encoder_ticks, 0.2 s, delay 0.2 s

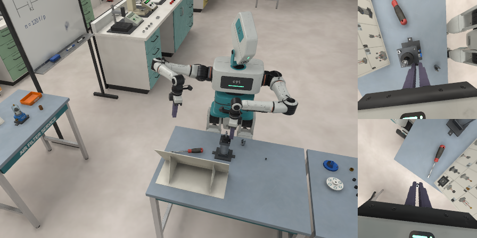R joints 141 71 -124 118 -77 100 -72, 375 -373 261, 6 -12 -99, 92 40 0, 9. L joints 92 15 -87 98 -87 94 -12, 408 6 162, 0 0 -100, -100 10 0, 10. Torso joints 365. Base. Camera 1636 -54 1348, -74 -17 -65, -20 98 -3
3658,2859,641,3387,1172,3180,1233,9,3097,2216,1061,3166,1053,3112,1912,10,365,0,0,2048

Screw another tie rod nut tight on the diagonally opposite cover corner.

3658,2859,641,3387,1172,3180,1233,0,3098,2217,1060,3174,1055,3111,2139,25,365,0,0,2048
